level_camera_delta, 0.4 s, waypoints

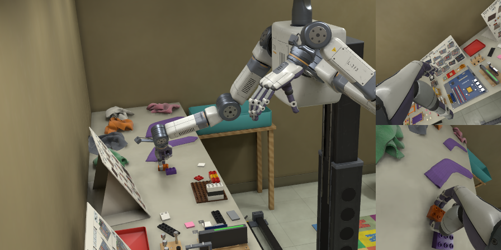R -189 928 2042, 0 100 0, 0 0 100, 38, tips 15 20 124, 23 73 125, 6 74 125, -10 40 66, -21 39 60. L 202 411 1206, 0 100 0, 99 0 17, 96, tips 15 12 123, 21 -106 124, 4 -106 125, -13 -107 122, -28 -104 102. Base. Camera 948, -2 34 94, 100 7 0

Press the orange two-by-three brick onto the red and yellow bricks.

R500500500500499500489t501506500i500496500m500496500r500500499l500500499 L500500500 B500500500
